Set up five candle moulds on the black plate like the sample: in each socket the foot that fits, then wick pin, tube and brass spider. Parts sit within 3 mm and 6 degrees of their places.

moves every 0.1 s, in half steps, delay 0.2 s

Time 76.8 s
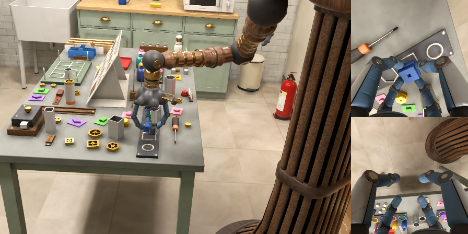C528 R612635727500600500422500438069t500455679i544500679m500544679r456500679e715577731 L486694600500600500525500403045t500532678i533500678m500467677r468500678e579625645

L497532494500492500500
L497526496
L500518498
L500512498
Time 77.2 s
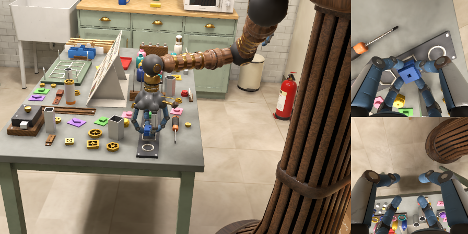C528 R612635727500600500422500438069t500455679i544500679m500544679r456500679e715577731 L485700600500600500530500405045t500532678i533500678m500467677r468500678e579626645

L500510498
L499508496e496496503
L499504496
L500500498
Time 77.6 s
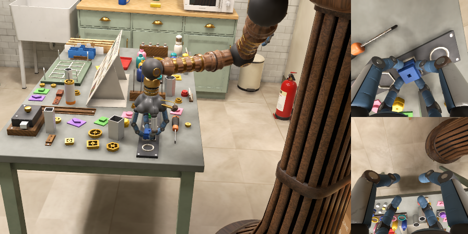C528 R612635727500600500422500438069t500455679i544500679m500544679r456500679e715577731 L485703600500600500530500405045t500532678i533500678m500467677r468500678e579626644

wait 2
Lt500490496i486502494m502513495r514499494
Lt500497498i495501498m501504498r505500498
Lt500501500i501500500m500499500r499500500
Lt500501500i501500500m500499500r499500500
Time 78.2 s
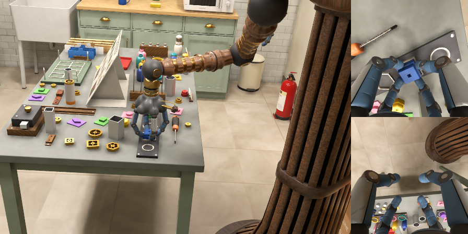C528 R612635727500600500422500438069t500455679i544500679m500544679r456500679e715577731 L485703600500600500530500405047t500533678i534500678m500466678r467500678e579626644

Lt500502500i501500500m500499500r498500500
Lt500502500i502500500m500498500r498500500
Lt500505500i505500500m500495500r494500500
Lt500505500r494500500
